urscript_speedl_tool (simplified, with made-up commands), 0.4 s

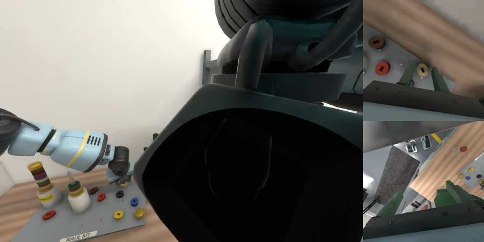R 56 149 88, 0 100 0, -93 0 36, 110. L -288 486 462, -23 91 34, 82 -1 57, 43. Base. Camera 523, 0 34 94, 100 0 0

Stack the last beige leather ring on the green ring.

right: speedl(in_tool([0.000, 0.000, 0.000, 0.00, 0.00, 0.00]), a=5)
right: rq_move(0)
left: speedl(in_tool([-0.012, -0.002, 0.024, 0.00, 0.00, 0.00]), a=5)
left: rq_move(155)
set_base([0.000, 0.000, 0.000])
